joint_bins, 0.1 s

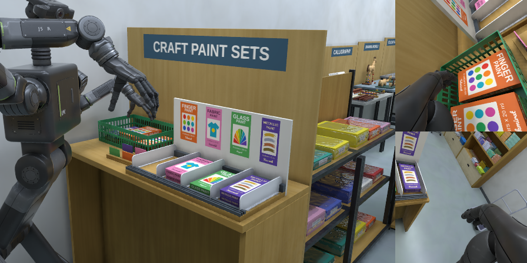R joints 3 122 18 119 106 -61 40, 381 -326 405, 0 0 -100, 100 0 0, 96, tips 15 -12 123, 21 106 124, 4 106 125, -13 107 122, -28 104 102. L joints -36 45 70 103 81 -87 -50, 210 610 154, 5 14 -99, -94 34 0, 96, tips 15 26 115, 21 -120 116, 4 -120 117, -13 -120 113, -29 -117 93. Torso joints 380. Base. Camera 602 -1319 613, -4 96 -26, 100 5 2

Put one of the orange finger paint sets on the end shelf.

128 128 128 128 128 128 128 255 128 128 128 128 128 128 128 128 128 128 128 128 128 128 128 128 129 129 123 128 128 123 255 128 128 128 128 128 128 128 128 128 128 128 128 128 128 128 128 128 128 128
